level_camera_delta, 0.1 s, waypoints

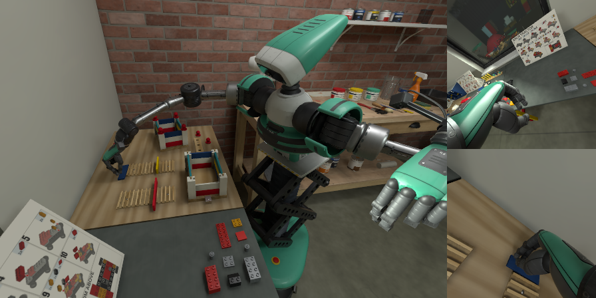R -449 582 744, 12 99 4, -98 12 -18, 0, tips 15 43 124, 24 52 126, 6 51 125, -10 42 60, -21 40 55. L 297 278 251, 0 100 0, 85 0 53, 16, tips 15 -31 124, 24 -62 125, 6 -62 125, -10 -40 66, -22 -39 60. Base. Camera 1385, 2 52 86, 100 -3 0

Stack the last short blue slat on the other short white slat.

R499499499500500500554t499452501i494547500m500489455r500498504l501498503 L499500501500501500501t500500500i500501500m500500500r500500500l500500500 B500500500
